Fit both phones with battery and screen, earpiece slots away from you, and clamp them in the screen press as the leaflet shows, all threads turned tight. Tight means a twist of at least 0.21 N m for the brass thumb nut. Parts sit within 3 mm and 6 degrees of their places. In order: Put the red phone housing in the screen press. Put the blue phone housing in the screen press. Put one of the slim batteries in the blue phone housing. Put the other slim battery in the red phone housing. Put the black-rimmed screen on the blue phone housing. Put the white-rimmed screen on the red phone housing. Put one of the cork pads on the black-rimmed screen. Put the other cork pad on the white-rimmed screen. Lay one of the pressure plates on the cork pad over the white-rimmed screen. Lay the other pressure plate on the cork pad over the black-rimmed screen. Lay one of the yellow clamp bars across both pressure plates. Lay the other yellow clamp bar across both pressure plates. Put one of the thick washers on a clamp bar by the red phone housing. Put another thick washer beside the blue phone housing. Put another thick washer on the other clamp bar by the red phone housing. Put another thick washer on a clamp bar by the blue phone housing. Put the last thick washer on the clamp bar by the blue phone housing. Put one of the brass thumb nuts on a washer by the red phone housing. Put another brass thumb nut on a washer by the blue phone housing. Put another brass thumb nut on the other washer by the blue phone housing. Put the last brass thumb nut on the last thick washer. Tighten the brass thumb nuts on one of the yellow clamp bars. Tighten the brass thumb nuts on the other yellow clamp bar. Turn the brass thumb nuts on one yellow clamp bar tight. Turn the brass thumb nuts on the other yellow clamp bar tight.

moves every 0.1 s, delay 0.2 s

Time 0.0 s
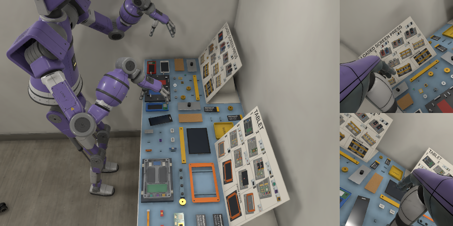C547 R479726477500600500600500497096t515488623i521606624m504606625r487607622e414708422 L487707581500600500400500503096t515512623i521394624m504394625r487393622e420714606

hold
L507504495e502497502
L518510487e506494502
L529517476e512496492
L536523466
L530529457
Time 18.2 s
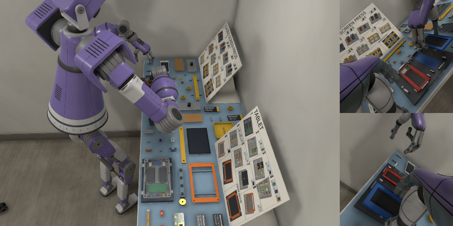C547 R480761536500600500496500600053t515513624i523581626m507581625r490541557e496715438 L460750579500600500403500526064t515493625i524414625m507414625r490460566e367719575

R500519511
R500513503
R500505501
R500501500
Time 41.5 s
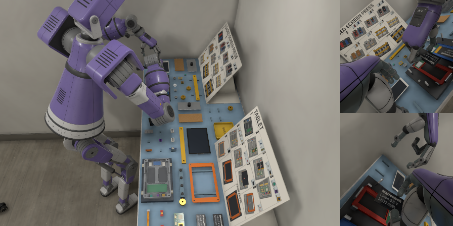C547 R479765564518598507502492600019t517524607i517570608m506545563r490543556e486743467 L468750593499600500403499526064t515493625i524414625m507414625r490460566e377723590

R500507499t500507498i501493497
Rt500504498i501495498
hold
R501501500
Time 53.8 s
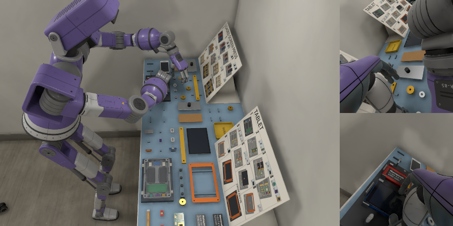C547 R480775542492600503497496600030t516516609i516579610m506545563r490543556e460715449 L509750541500600500431500572064t515493625i524414625m507414625r490460566e426716580

Rt500497503m500499502r500499502
Rt499497502i499502501m500499506r500499505
Rr500497506
Ri500501500m500500506r500498506
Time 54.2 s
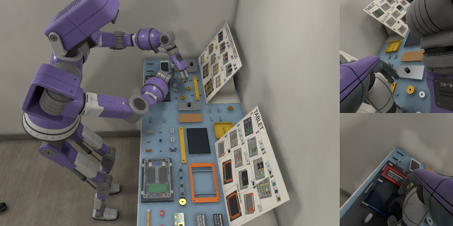C547 R480775542492600503498496600035t516513612i515581614m506544566r490542558e460715449 L509750541500600500431500572064t515493625i524414625m507414625r490460566e426716580

Rm500500505r500499505 Li499499500m500501500
Rm500500505r500500504 Lt500504500i497494501m499511498
Lt500511500i494487500m498533480
Lt501516499i494485499m499539461
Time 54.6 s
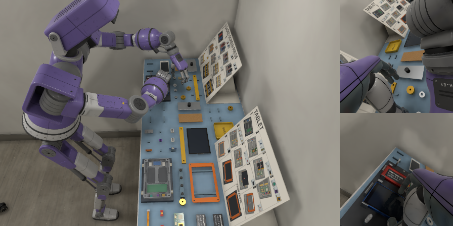C547 R480775542492600503498496600036t515512612i515582614m506543573r490540565e460715449 L509750541500600500431500572064t515494625i523411626m506417625r490460566e426716580

Lt500515498i494488497m501527458
hold
Lt500504499m501503490
Lm500500494
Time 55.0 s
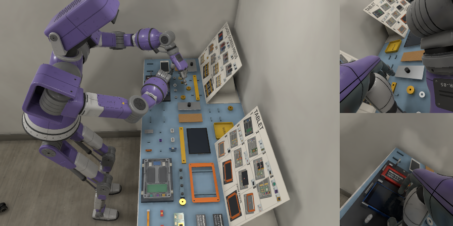C547 R480775542492600503498496600036t515512612i515582614m506543574r490540566e460715449 L509750541500600500431500572069t515511623i516397625m506456580r490460566e426716580

hold
hold
hold
hold
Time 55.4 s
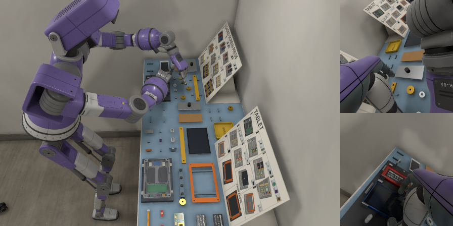C547 R480775542492600503498496600036t515512612i515582614m506543574r490540566e460715449 L509750541500600500431500572070t515512623i515399625m506456574r490460566e426716580

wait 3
R500483499e510488495 L496503513500495500500t500491501i500503500
R502467495e518479487 L491507528500489500500t500485501i500509500
R511462478500503500500e521479470 L486511543500483500500t500485499i500510500
R519469458499507500500e519485453 L483514551500479500500t500488493i500507498
R527478442499510499500e514490442 L481515557500477500500t500492492i500508490
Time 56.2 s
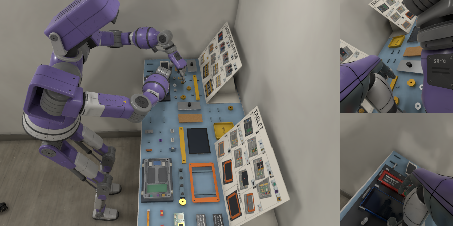C547 R482765539493600504499496600036t515512612i515582614m506543574r490540566e466709443 L506753551500600500422500562051t515499624i515408626m506456574r490460566e418715585

R529488437499510499500e508493441 L481516557500477500500t500496494i500505492
R529492436499510500500e501497442 L481515558500477500500t500496493i500503492
R528493434499511500500e496499443 L481516559501477500500t500498498i499500500
R521492431499511499500 L481515558501477500500t500494497i500504500m500500499r500500499
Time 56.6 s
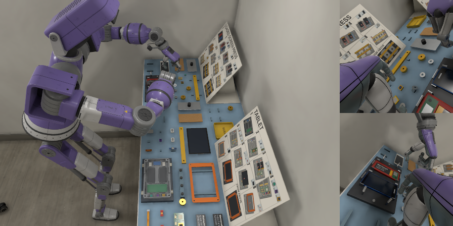C547 R493758515495600504513497599036t515512612i515582614m506543574r490540566e469706419 L499759575500600499406500534039t515490615i515416617m506456574r490460566e403708591

R512492430499511499500 L482516555501478500500t500499499i500501500m501500500r500500501
R502492429498511499500 L484517547500481500500t500496498i501504498m500500499r500500499
R493492430498511499500 L488519537500485500500t500495498i501506498m500500497r500500497
R486492431498510499500e468487439 L492519523501490501500t500492498i501508498
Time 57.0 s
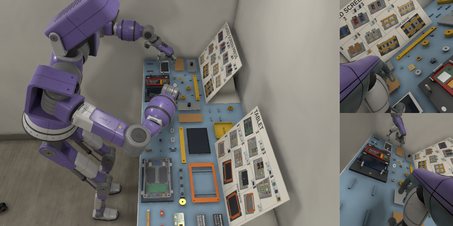C547 R499755487497600503529498596036t515511612i515582614m506543574r490540566e464704394 L492765597500600499400501504034t516486612i515419616m506456574r490460566e395705593

R482493433499510500500e464485443 L496517511501495501500t500495499m500500497r500500497
R483494440499509500500e463484451 L499511504t500507501i499494498m500500503r500500503
R486495450499508500500
R490495462499506500500
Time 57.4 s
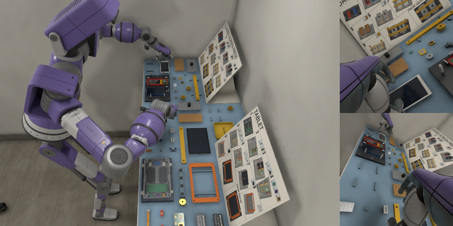C547 R492751459499600502542499591036t515511612i515582614m506543574r490540566e449699371 L489772603500600500400500495026t515481611i516425614m506456571r490460563e394708592

R492498474499504501500 Lm500500501
R496499486
hold
hold
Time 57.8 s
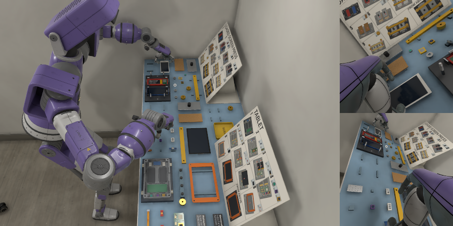C547 R489750448500600501548499588036t515511612i515582614m506543574r490540566e440695362 L490772603500600500400500495036t516488612i515418613m506456574r490460566e394708592

hold
hold
L500508500
L501516499
L501519499500500499500
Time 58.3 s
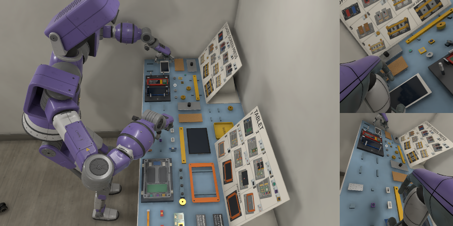C547 R489750447499600501548500588036t515511612i515582614m506543574r490540566e440695362 L490772603500600500400500495036t516488612i515418613m506456574r490460566e394709592

L501515500501500499500
L500509500
Lt500497496i500503496
Lt501491494i501508494
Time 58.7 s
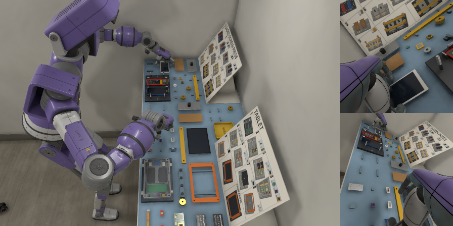C547 R489750447499600501548500588036t515511612i515582614m506543574r490540566e440695362 L490779603500600501400500495036t516488612i515418613m506456574r490460566e395712590

L500500499t500493498i500501500
Lt500498501i500501501m500500499r500500499
Lt499498501i500504500m500500497r500500497
Lt500498499
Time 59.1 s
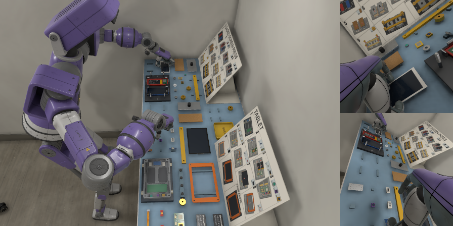C547 R489750447499600501548500588036t515511612i515582614m506543574r490540566e440695362 L490779603501600501400501495030t516483608i515421610m506456574r490460566e395712590

Lt500497499m500500497r500500497
Lt500496499i500505499m500500497r500500497
Lt500495499i501506498m500500497
L500500500t500494499m500500497r500499498
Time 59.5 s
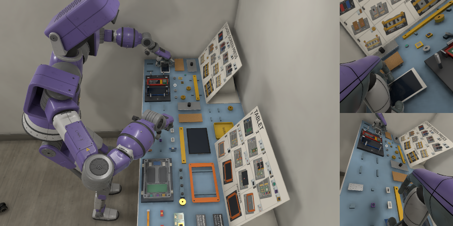C547 R489750447499600501548500588036t515511612i515582614m506543574r490540566e440695362 L490779603501600501400501495030t516484609i515422610m506456570r490460562e395712590

L500496500t500493499i501507498m500500497r500499498
L500488500i501508498m500500497r500499498
L500473500t501492498m500500497r500499498
L499462497500503500500t501491498i501509498m500499498r500499498
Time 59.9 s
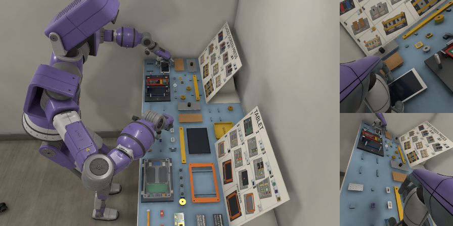C547 R489750447499600501548500588036t515511612i515582614m506543574r490540566e440695362 L490777603500600501400500495030t515484609i516422610m506456566r490459559e395711590

L498463487499513500500e496481509
L497471476498524500500m500499498r500499498
L497485469498531500500
L497494468498533500500
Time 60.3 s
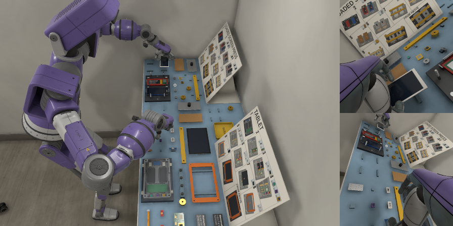C547 R489750447499600501548500588036t515511612i515582614m506543574r490540566e440695362 L489763598501600500401501512031t516484609i516422610m506455564r490457557e393704594

L496500467498534500500
L496500467497534500500
L497500466497534500500
L497500466498534500500
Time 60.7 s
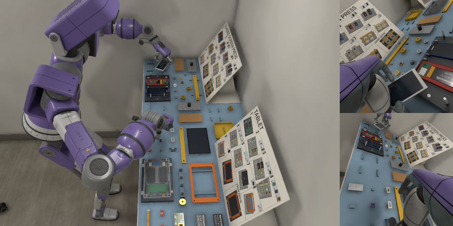C547 R489750447499600501548500588036t515511612i515582614m506543574r490540566e440695362 L487762585500600498417501555031t516484609i516422610m506455563r490457556e397705593

L496500467498534500500
L496499468498534500500
L494500470498533500500
L490501474498533501500
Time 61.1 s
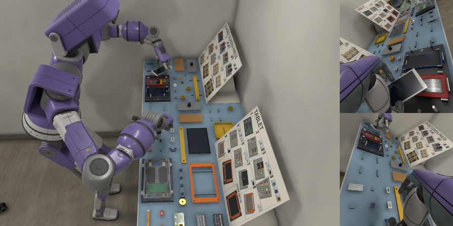C547 R489750447499600500548500588036t515511612i515582614m506543574r490540566e440695362 L486762571499600495451503587031t516484609i516422610m506455563r490457556e405710590

L485506483498529501500
L484511492498523501500
L488518498499514501500
L494520499500507501500
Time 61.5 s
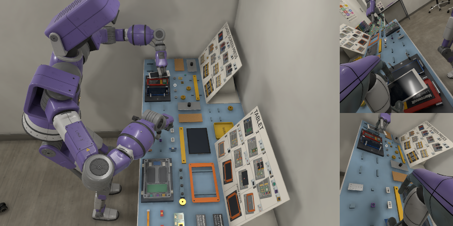C547 R489750447499600501548500588036t515511612i515582614m506543574r490540566e440695362 L481764564496600494490505599031t516484609i516422610m506455563r490457556e412713588

L498513500
L500505500
hold
hold
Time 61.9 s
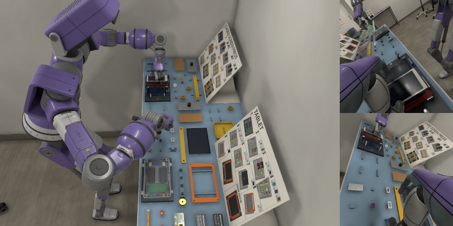C547 R489750447499600501548500588036t515511612i515582614m506543574r490540566e440695362 L479769563495600494497505600031t516484609i516422610m506455563r490457556e413715586

L499507500500500503500
L499514500500500505500
L500516500500500505500
L501512501
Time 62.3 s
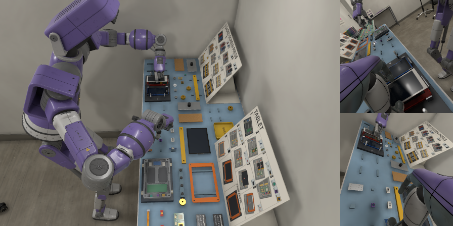C547 R489750447499600501548500588036t515511612i515582614m506543574r490540566e440695362 L478772563491599494496505600031t516484609i516422610m506455563r490457556e414716585

L501506501
L501502502
L502500502
L502500502
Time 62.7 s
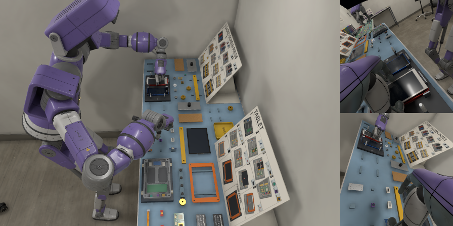C547 R489750447499600501548500588036t515511612i515582614m506543574r490540566e440695362 L479775564489599494496505600031t516484609i516422610m506455563r490457556e416718583

hold
Lt500493498i501507498
L501498500t500498500i500503500
L501496500t500501501i500500501
